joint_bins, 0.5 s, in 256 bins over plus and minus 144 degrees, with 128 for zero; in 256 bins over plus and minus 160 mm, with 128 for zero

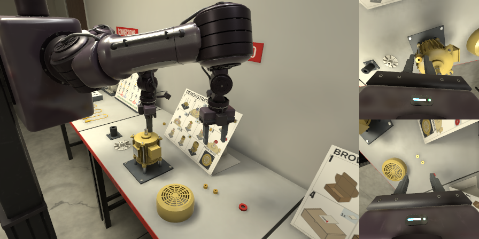R joints 121 62 -131 108 -73 9 72, 446 -331 241, 0 0 -100, 87 -49 0, 56. L joints 92 12 -107 100 -73 -1 149, 404 -4 175, 0 0 -100, -47 -88 0, 26. Torso joints 856. Base. Camera -110 -711 635, 64 64 -43, 71 -70 2

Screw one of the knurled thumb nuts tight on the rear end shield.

128 128 128 128 128 128 128 130 128 128 128 128 128 128 128 0 128 128 128 128
